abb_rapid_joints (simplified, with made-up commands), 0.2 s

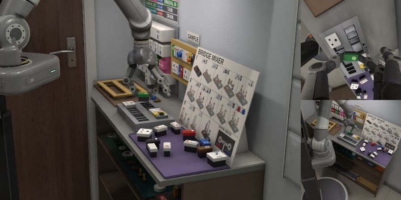R joints -64 33 -19 115 6 39 11, 396 362 109, 3 0 -100, 97 24 3, 39, tips 0 -32 175, 30 95 176, 0 30 177, -30 99 175. Torso joints 853. Base. Camera 1068 -1284 633, -35 89 -30, 93 36 0
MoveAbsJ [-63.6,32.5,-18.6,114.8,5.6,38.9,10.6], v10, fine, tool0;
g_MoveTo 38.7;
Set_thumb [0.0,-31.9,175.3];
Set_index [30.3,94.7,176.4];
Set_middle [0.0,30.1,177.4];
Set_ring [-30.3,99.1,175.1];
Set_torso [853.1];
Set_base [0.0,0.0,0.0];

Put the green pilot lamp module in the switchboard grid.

MoveAbsJ [-63.1,34.4,-13.1,110.2,1.6,40.4,1.0], v300, fine, tool0;
g_MoveTo 23.6;
Set_thumb [0.0,-15.9,170.3];
Set_index [30.3,94.0,176.3];
Set_middle [0.0,5.0,169.4];
Set_ring [-30.3,98.9,175.2];
Set_base [-0.1,0.0,0.0];
